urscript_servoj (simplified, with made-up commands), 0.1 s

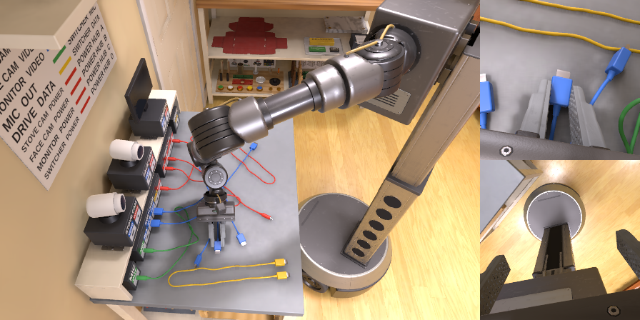R joints 141 23 -80 131 -74 54 -149, 293 -119 512, 0 0 -100, 0 -100 0, 110. L joints 77 58 -134 91 -75 -18 80, 259 633 16, -41 51 -75, 78 63 0, 20. Torso joints 891. Base. Camera -53 916 924, 39 -50 -78, -80 -60 -1
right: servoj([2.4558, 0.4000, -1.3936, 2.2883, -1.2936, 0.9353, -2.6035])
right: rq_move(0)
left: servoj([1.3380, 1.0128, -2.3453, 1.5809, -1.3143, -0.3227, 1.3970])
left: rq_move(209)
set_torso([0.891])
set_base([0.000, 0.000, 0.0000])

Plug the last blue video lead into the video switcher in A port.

right: servoj([2.4562, 0.4008, -1.3924, 2.2899, -1.2928, 0.9360, -2.6016])
left: servoj([1.3835, 1.0406, -2.3422, 1.6266, -1.3580, -0.3318, 1.3995])
left: rq_move(255)
